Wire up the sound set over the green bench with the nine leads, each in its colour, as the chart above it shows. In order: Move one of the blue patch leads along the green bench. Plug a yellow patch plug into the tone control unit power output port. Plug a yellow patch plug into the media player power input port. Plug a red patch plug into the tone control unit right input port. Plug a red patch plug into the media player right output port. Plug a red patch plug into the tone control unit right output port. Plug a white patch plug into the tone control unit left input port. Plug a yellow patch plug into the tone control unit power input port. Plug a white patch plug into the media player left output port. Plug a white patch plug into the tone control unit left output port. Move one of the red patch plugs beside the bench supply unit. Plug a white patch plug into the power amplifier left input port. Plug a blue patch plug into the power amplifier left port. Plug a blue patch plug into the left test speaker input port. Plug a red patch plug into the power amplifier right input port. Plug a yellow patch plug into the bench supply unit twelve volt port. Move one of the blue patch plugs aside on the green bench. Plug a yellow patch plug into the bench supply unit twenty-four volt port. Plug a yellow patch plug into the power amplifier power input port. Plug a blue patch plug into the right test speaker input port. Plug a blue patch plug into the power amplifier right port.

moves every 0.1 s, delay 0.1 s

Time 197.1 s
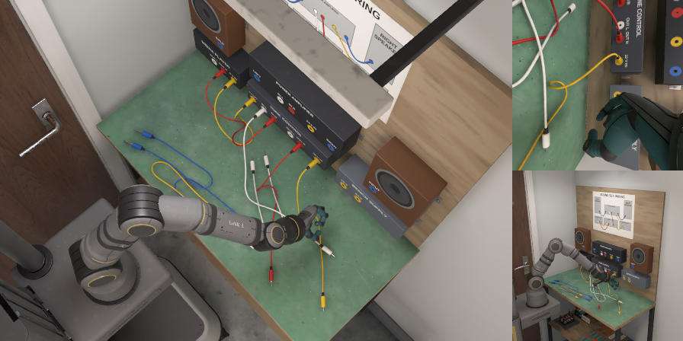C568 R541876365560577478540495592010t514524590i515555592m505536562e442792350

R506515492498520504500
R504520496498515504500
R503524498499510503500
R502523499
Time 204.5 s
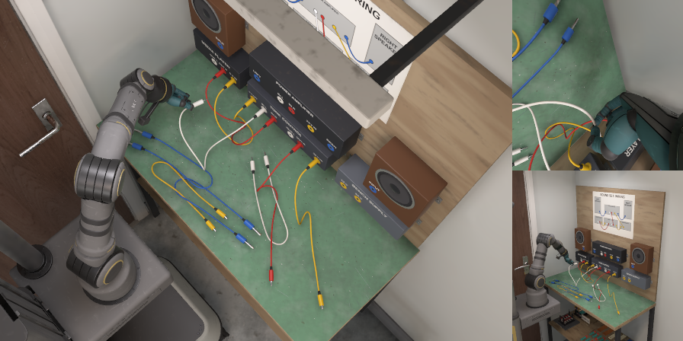C568 R457864447578559481475557578000t513530591i516545593m505538552e421789367

R491504535492483499500
R498508537495488499500
R506511539
R512512535
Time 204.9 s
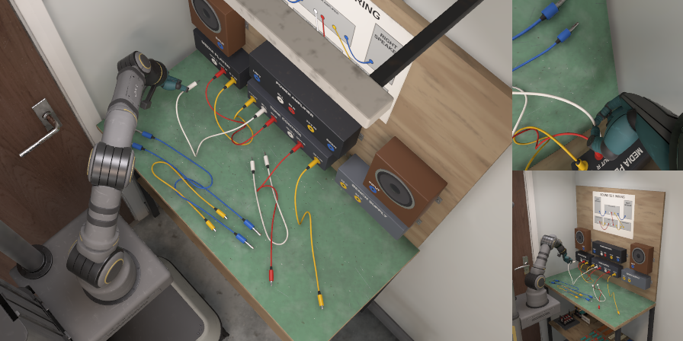C568 R453865462582556494459566563000t513530591i516545593m505538552e425796376

R515510529
R515507520
R513504513
R509502508
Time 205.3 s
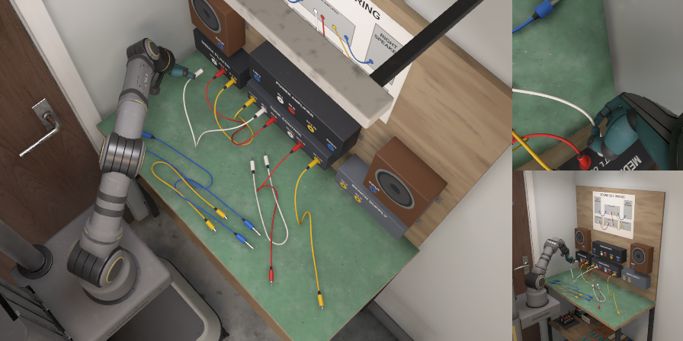C568 R457869473582556494459567562000t513530591i516545593m505538552e427805386

R506500504
R504500502
hold
hold
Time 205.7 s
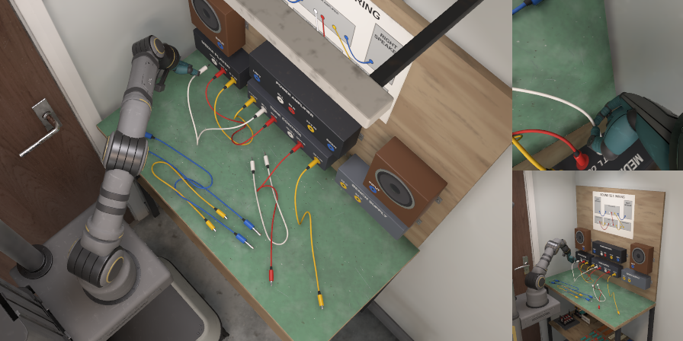C568 R459870476583556494459567562000t513530591i516545593m505538552e428808388

hold
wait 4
R501499498
hold
hold
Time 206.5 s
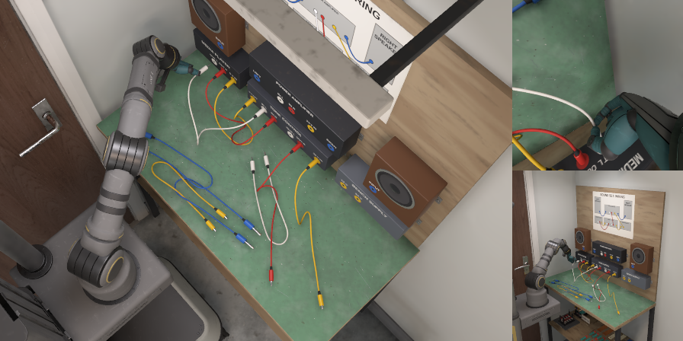C568 R460870476583556495459567562000t513530591i516545593m505538552e428808388

hold
R503500501
R505500503
R506500504501499500500
R506499504
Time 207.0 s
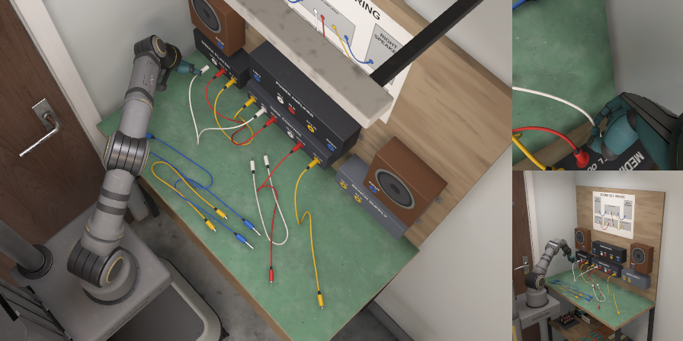C568 R460870476583556495459567562000t513530591i516545593m505538552e428808388

R506499503
R505499503
R505499503
R504499503
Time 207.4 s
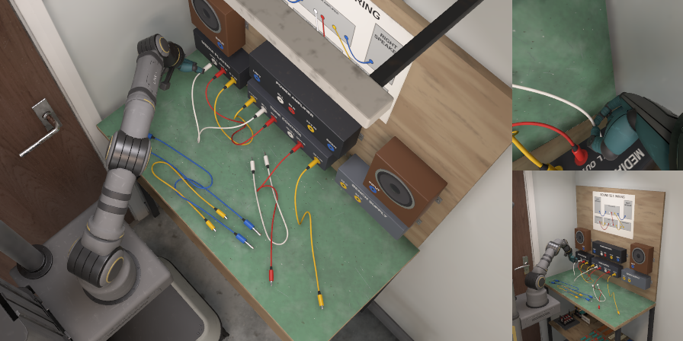C568 R462870478583556496458566562000t513530591i516545593m505538552e429810389

R503500501
hold
hold
R504499502
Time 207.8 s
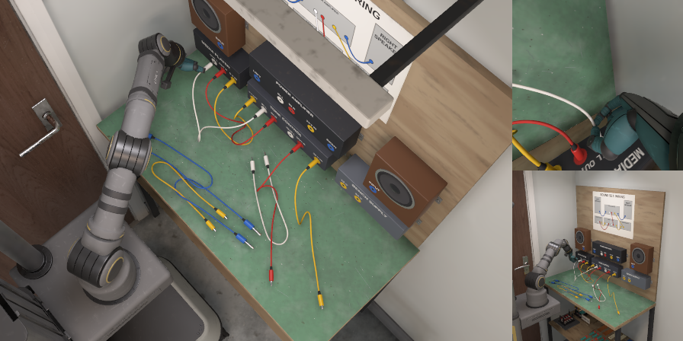C568 R463870478583556496458566562000t513530591i516545593m505538552e429811389

R506499503
R507500504
R508501504
R508500504
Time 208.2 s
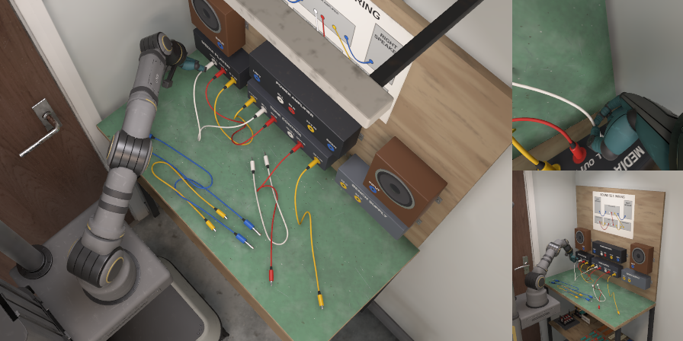C568 R464870479583556496458566562000t513530591i516545593m505538552e429812390

R509500504
R511500505
R512501505
R510501504
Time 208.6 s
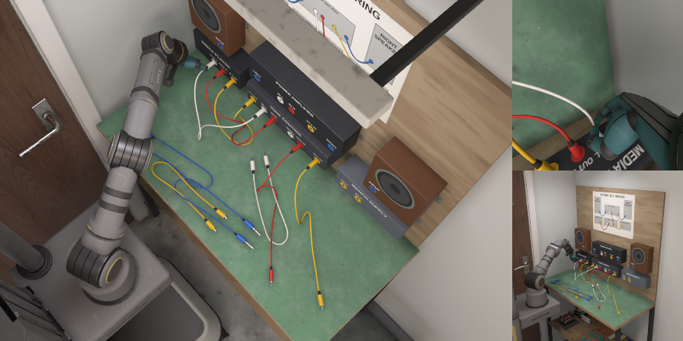C568 R465870480583556496458566562000t514530591i516545592m505538552e430814391

R508500503500500499500
hold
hold
R506500501
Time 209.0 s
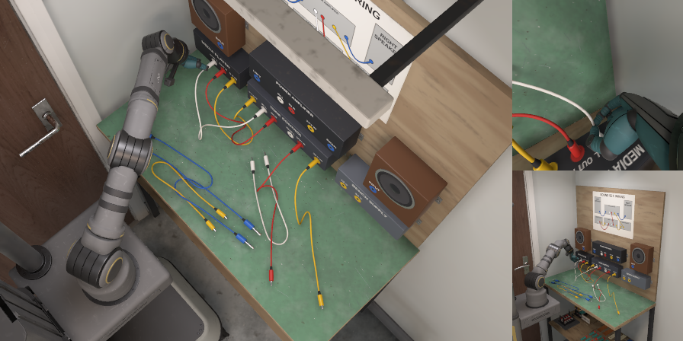C568 R465870480583556496458567562000t514530590i516544592m505538552e429815392

R503499499
R501499498
R500499497
hold
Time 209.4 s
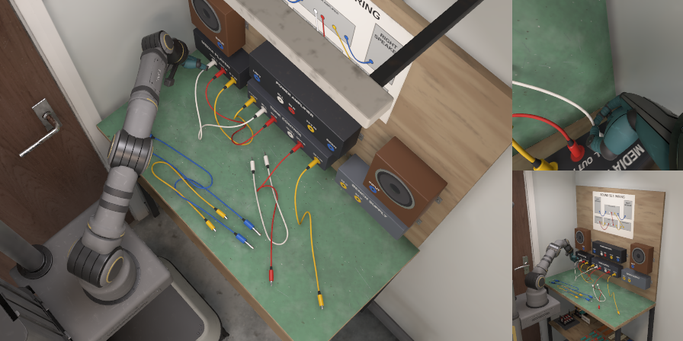C568 R465870480583556496458566562000t514530591i516545593m505538552e429813391

hold
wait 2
Rt503514492i503488490m500500502
Rt502503497i500500496m500500505
Rt501495501i499509499m500499509
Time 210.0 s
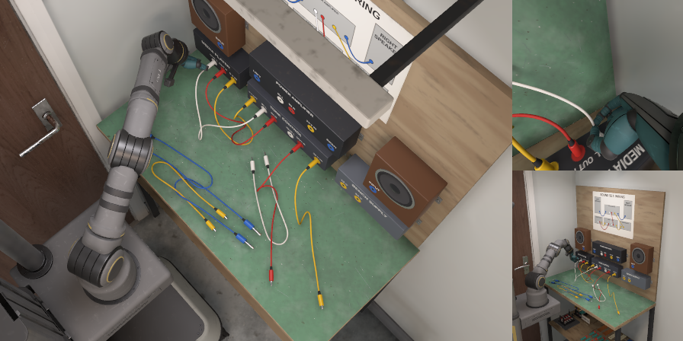C568 R465870480583556496459567562000t513530591i516545593m505538553e429813391

Rt502493501i499510499m500499507
Rt501492502i499510501
Rt500496500i499504500m500500502
Rt500499499
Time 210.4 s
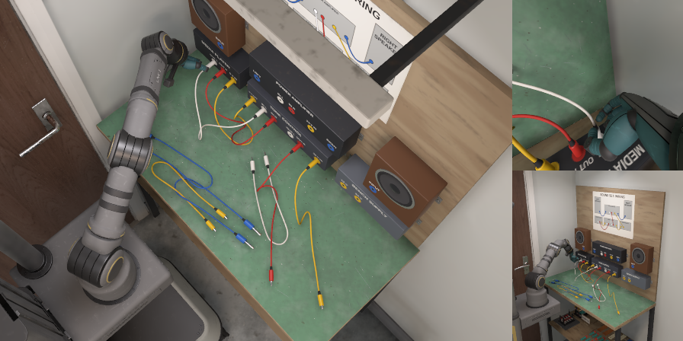C568 R465870480583556496459567562008t515525591i515554591m505536561e429813391

R500498499
R495491499
R489484498500501501500
R488482495503504502500
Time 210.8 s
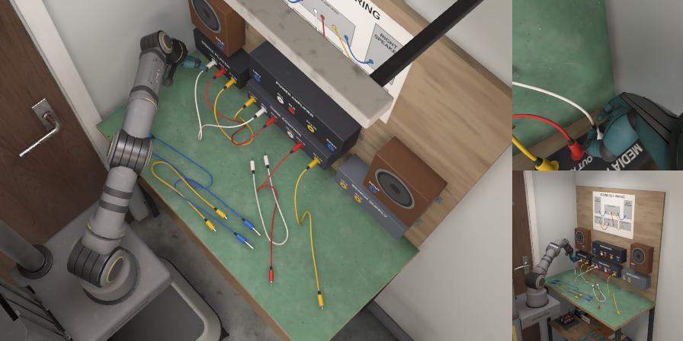C568 R464869480583556496459567562010t515524590i514555591m505536562e429812391

R491485490506508503500
R496491484509512504500
R499495480511516505500
R500498477512517506500
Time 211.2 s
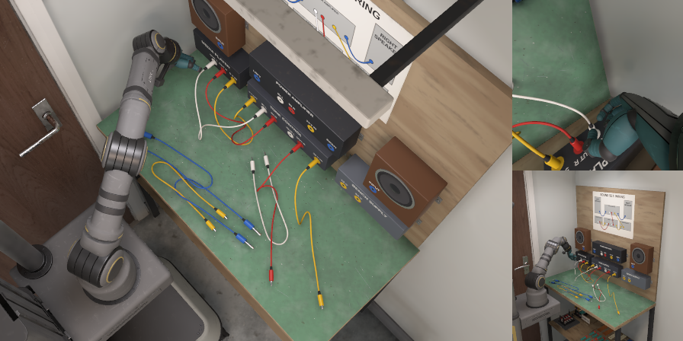C568 R460864476580559492463560571010t515524590i514555591m505536562e428807387

R501498477512518507500
R501498476512518508500
R502498476512518508500
R501499476513517508500
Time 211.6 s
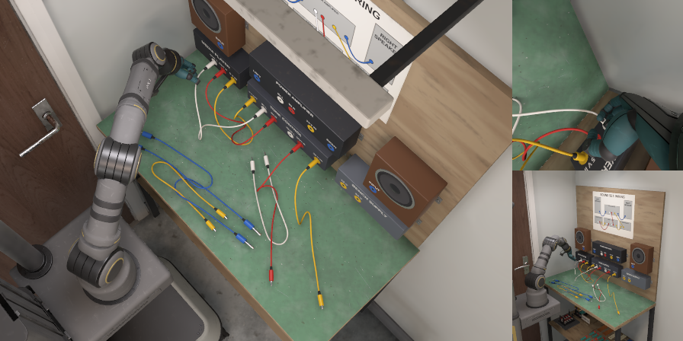C568 R460864468572567485476546586010t515524590i514555591m505536562e426799380

R502499477513517507500
R502499477513517508500
R502499477512516508500
R503499476512516509500
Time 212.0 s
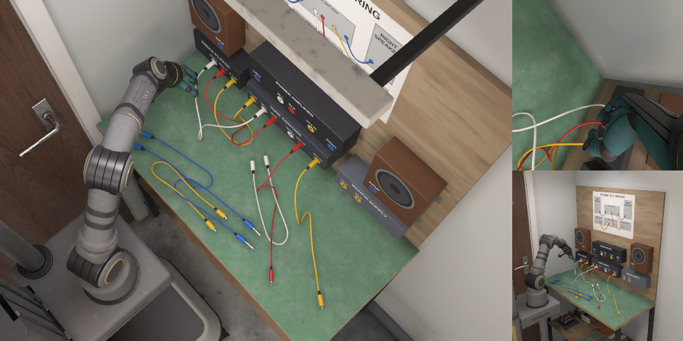C568 R460864459562576482491529595010t515524590i514555591m505536562e424792372

R504500477513516509500
R507502478513517509500
R508503479513516509500
R511505480513516509500
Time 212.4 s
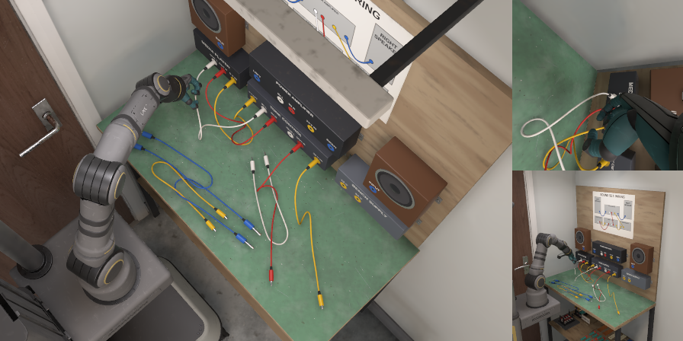C568 R461864452550585484508514599010t515524590i514555591m505536562e421788365

R512506480513515509500
R513507481513515509500
R514508481513515510500
R515508482513515510500
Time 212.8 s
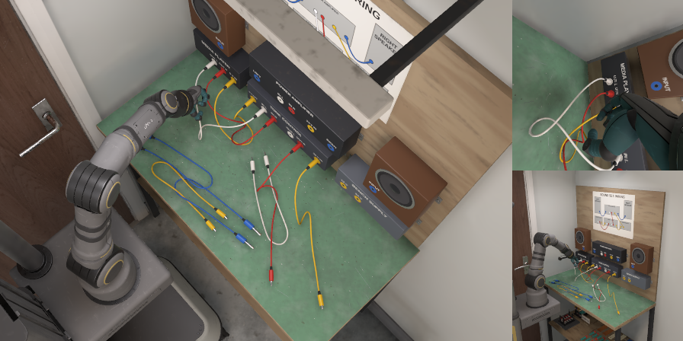C568 R465867445537592490526500597010t515524590i514555591m505536562e419785360

R515508482513515510500
R515508482513515511500
R515509482513515511500
R516509481513515511500
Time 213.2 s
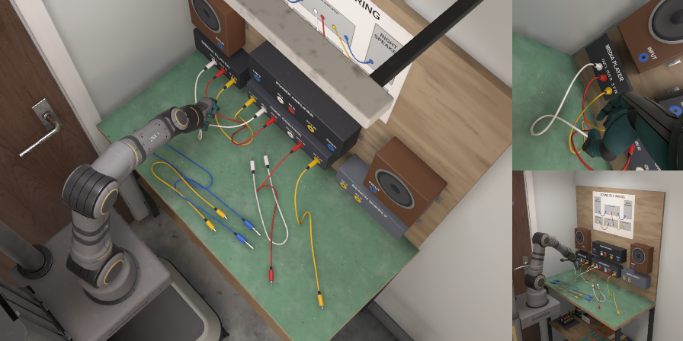C568 R470870439524597500544490589010t515524590i514555591m505536562e418784357

R515509482513514511500
R515509481514514511500e492500504
R515509481514514511500e492501507
R516508480514514511500e495501506
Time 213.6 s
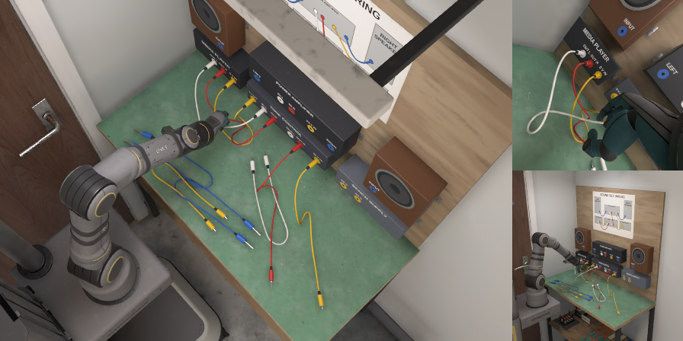C568 R474874433511599513561483578010t515524590i514555591m505536562e417784356

R518507479513514512500e502501503
R518507480513514512500e506501501
R516507482513513512500e508502501
R515507482513513512500e509502501
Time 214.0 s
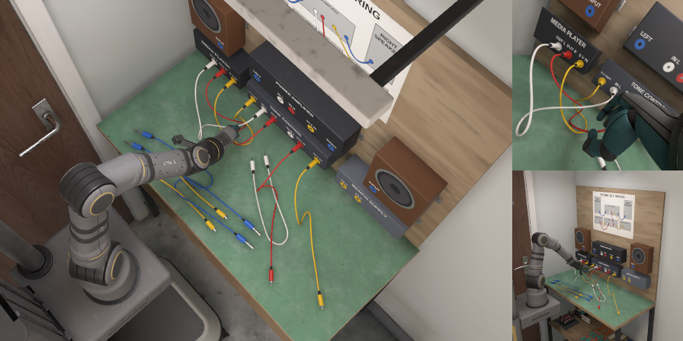C568 R480876427500596528575481563010t515524590i514555591m505536562e417784358

R515506482513513513500e510502502
R516505482514513513500e510503503
R516506482514512513500
R516507481513512513500
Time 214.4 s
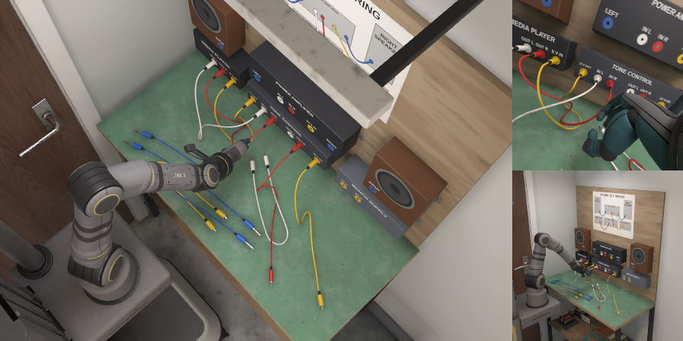C568 R485878421491589544587485547010t515524590i514555591m505536562e420785358

R516506482513512514500
R515507483513512514500
R513510485513511513500
R511522487510508510500
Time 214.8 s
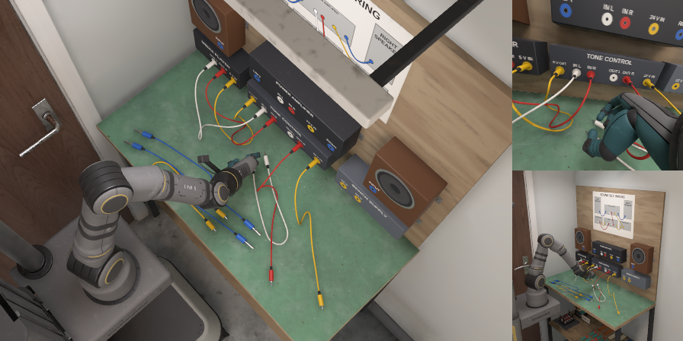C568 R490880415485579559595494532010t515524590i514555591m505536562e424787360

R510534490506505507500
R509540495
R511537499
R517524504
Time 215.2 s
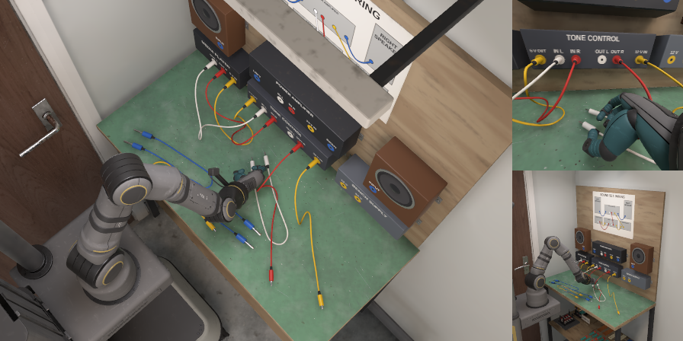C568 R493891413482573566596500526010t515524590i514555591m505536562e433793367

R524512506
R530503507
R530500507
R525500506
